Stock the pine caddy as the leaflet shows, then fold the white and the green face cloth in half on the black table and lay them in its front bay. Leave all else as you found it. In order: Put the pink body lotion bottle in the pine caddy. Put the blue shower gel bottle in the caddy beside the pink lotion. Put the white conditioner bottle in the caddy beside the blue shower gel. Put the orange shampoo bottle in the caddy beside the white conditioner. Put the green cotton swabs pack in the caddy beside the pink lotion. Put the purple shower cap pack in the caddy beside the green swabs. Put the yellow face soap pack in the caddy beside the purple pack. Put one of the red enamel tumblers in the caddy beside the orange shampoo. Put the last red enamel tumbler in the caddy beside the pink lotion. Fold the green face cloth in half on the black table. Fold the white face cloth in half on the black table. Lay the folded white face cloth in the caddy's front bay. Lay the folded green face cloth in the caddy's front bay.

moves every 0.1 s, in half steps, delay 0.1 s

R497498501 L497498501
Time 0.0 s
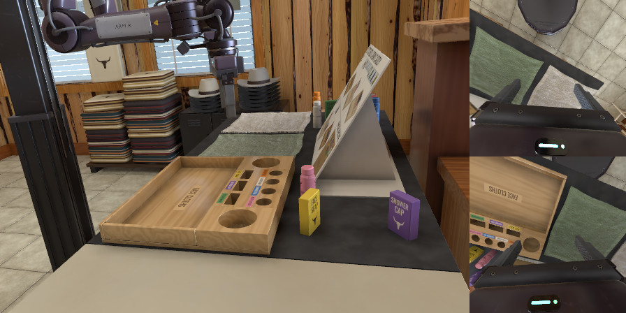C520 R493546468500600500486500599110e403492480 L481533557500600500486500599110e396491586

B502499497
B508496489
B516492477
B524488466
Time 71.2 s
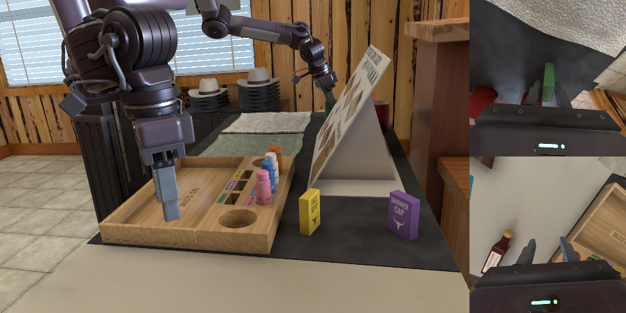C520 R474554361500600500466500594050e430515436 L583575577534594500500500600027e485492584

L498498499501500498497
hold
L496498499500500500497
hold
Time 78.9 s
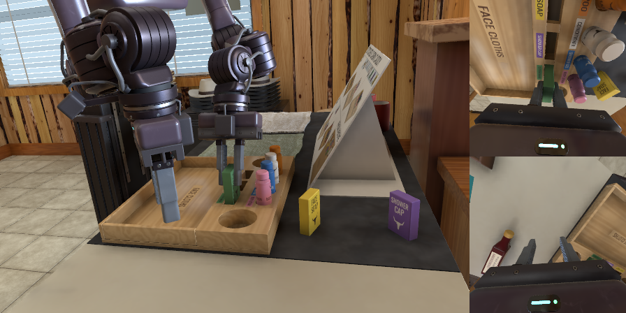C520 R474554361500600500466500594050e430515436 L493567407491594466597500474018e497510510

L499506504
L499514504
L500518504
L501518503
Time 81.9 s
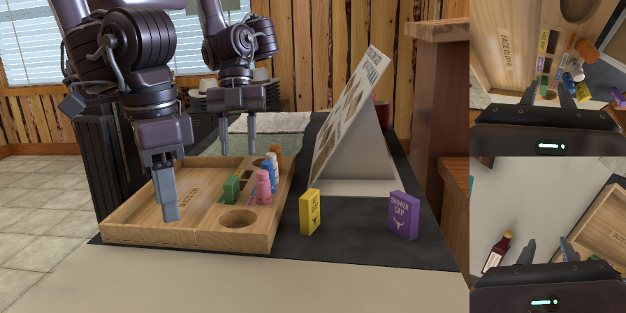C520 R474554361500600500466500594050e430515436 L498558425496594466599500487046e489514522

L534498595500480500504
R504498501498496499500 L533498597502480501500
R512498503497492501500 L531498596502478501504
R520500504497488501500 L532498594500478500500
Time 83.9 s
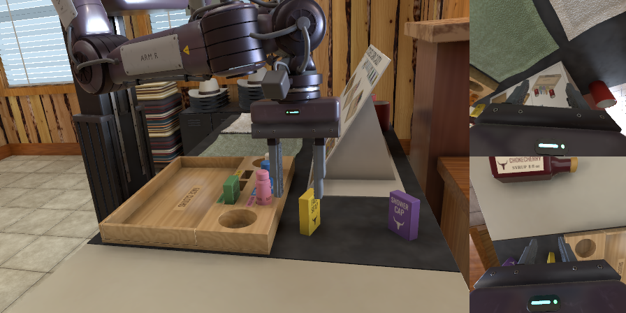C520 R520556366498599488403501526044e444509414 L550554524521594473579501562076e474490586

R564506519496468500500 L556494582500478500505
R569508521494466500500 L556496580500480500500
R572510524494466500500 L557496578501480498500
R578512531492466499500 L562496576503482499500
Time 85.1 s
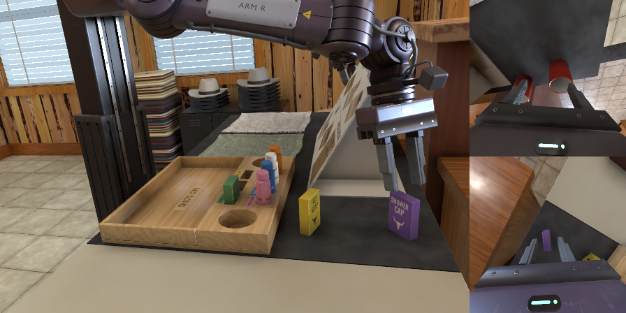C520 R562563382509597476406500465041e472486405 L599557564528594480558501582084e503483586

L545506511
L526508504
L513508499
hold
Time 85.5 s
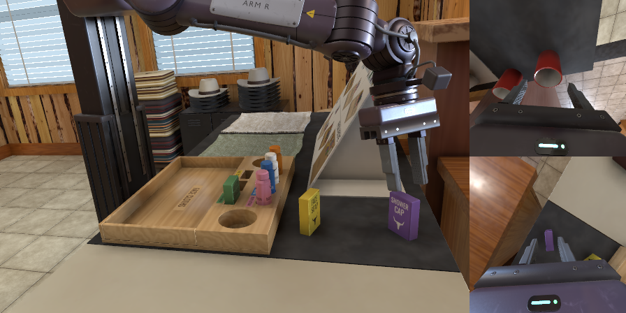C520 R563564383509597475406500465041e473485406 L608559567528594480558500582084e515481580

L498500499
L496498499
hold
hold
hold
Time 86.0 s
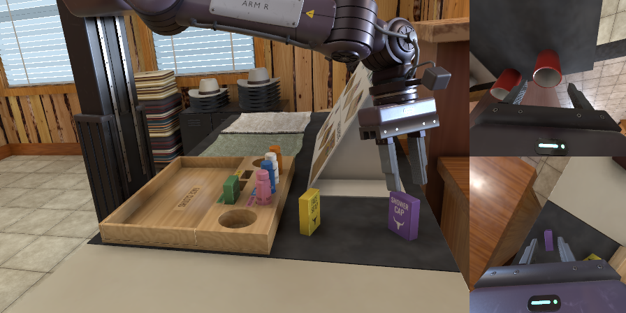C520 R563564383509597475406500465041e473485406 L609559566528594480558500582084e515481580

R494496498 L494498498
R493496497 L493496495
hold
hold
hold
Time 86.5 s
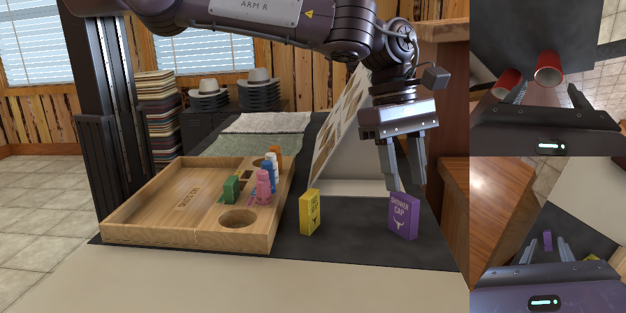C520 R562563382509597475406500465041e473485405 L608559566528594480558500582084e515481580

R496504500
R494514498
R493522497
R494526500
R496532500
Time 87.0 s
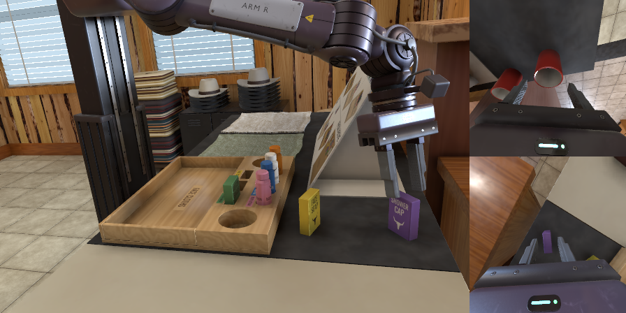C520 R562568382509597475406500465041e474485406 L608559566528594480558500582084e515481580

R496532500
R496524500
R494514500
R494504500
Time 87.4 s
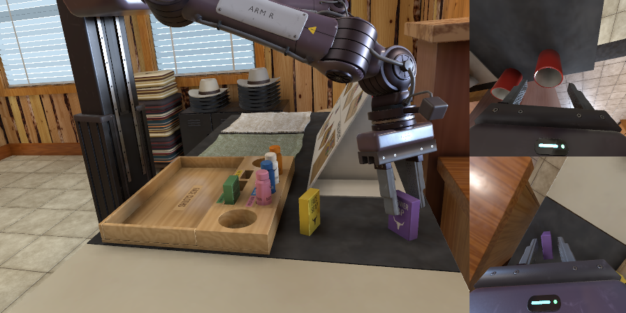C520 R562574382509597476406499465041e477482409 L608559566528594480558500582084e515481580

hold
R493496502
hold
R493496502500500500497
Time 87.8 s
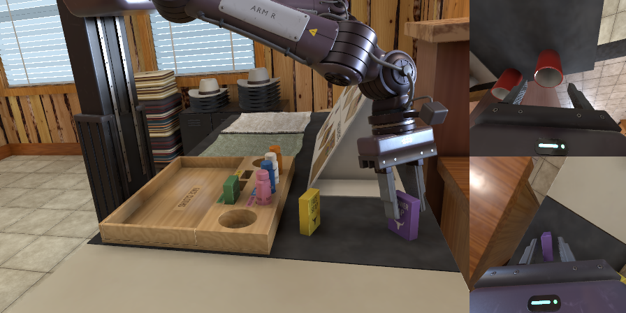C520 R562575382509597475406500465041e478481410 L608559566528594480558500582084e515481580

R496496500500500500496
hold
hold
R491496501501500498497
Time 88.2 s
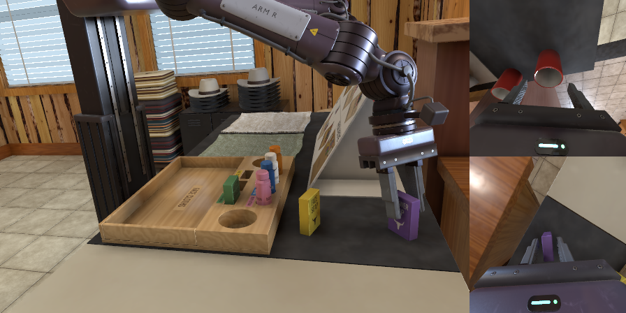C520 R562575382509597475406499465037e479480411 L608559566528594480558500582084e515481580

hold
R492496499500500500497
hold
R495496502500500500497
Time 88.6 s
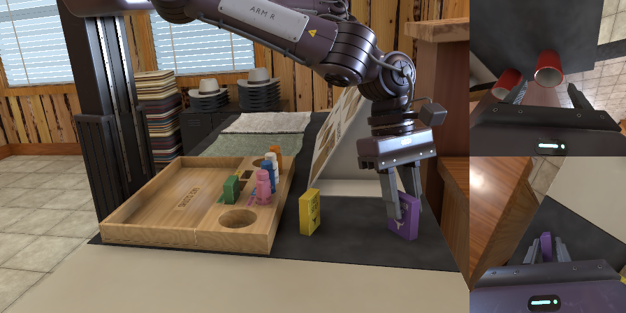C520 R562575382509597476406500465031e479480411 L608559566528594480558500582084e515481580

hold
R493496502500500500497
hold
R493494502501500498497
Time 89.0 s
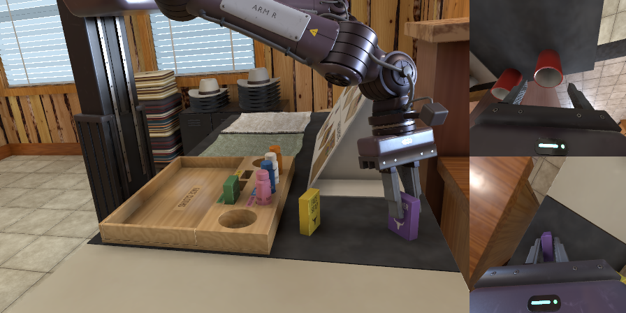C520 R562575382509597476406499465025e479480411 L608559566528594480558500582084e515481580

hold
R492496499500500500497
hold
R493496502500500500497
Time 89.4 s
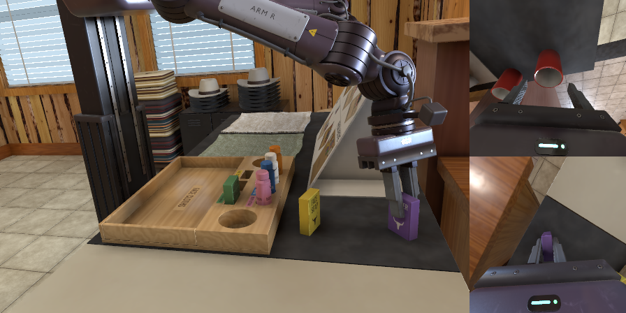C520 R562575382509597476406500465019e478481410 L608559566528594480558500582084e515481580

hold
hold
hold
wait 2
R488496502
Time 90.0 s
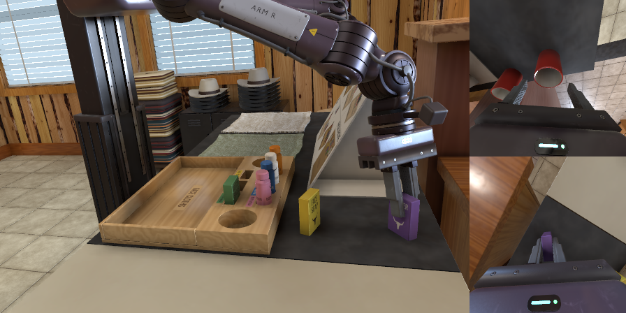C520 R562575382509597476406500465018e479481410 L608559566528594480558500582084e515481580

hold
hold
hold
hold
R493486502
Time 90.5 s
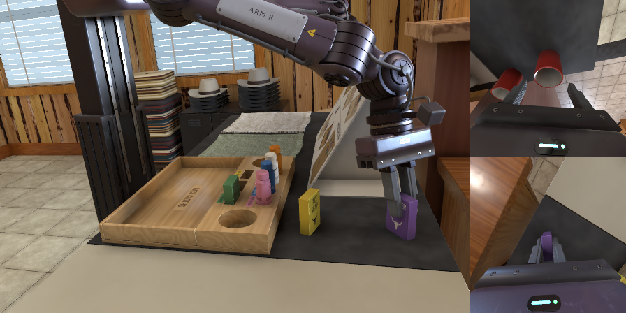C520 R562575382509597476406500465018e477482409 L608559566528594480558500582084e515481580

R491474501
R487462499
R483452500
R477448504500502500500
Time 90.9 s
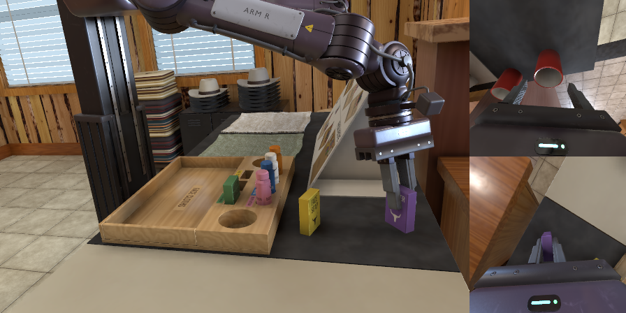C520 R561570382509597476406500465018e473485406 L608559566528594480558500582084e515481580

R471448508500506500500
R458452514502512501500
R443456520502520501500
R428458525500526500500
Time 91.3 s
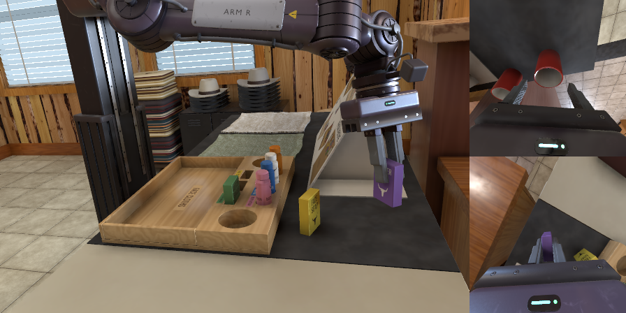C520 R555559384508597475405500469018e464492403 L608559566528594480558500582084e515481580

R417458532500528500500
R414462539500530500500
R411470545501530503500
R413482552501528503500e442540565
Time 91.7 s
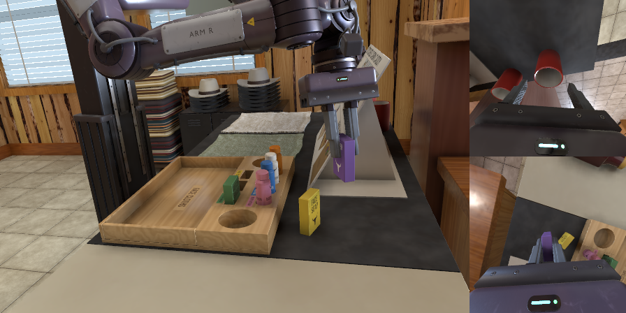C520 R535549391503596474400501492018e449508418 L608559566528594480558500582084e515481580

R415492557501524503500e437534557
R416498559502522501500e439526551
R417500562500524500500e439518547
R417500564499522502500
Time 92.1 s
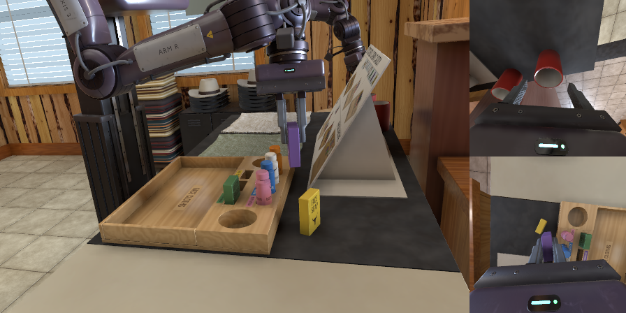C520 R517547403498597474401501511018e433514429 L608559566528594480558500582084e515481580

R420504561501520503500
R432516557502516501500
R446530550502512501500
R462536537
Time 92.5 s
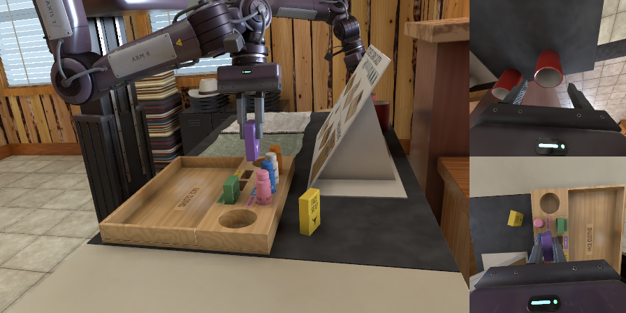C520 R503549415494596474403500524018e422515434 L608559566528594480558500582084e515481580

R474536526
R485532516
R491528507
R494526504
